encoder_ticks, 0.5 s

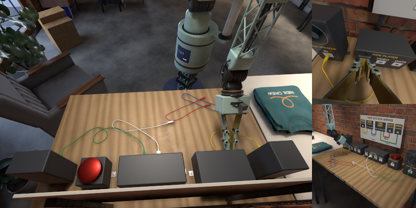R joints -50 48 128 2 -40 0, 564 634 71, 46 52 -72, 75 -66 0, 10. Torso joints 154. Camera 982 574 770, -40 -42 -82, -71 70 -1
1474,2598,3501,2072,1589,2044,10,154

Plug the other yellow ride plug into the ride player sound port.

1474,2596,3499,2073,1596,2044,24,154
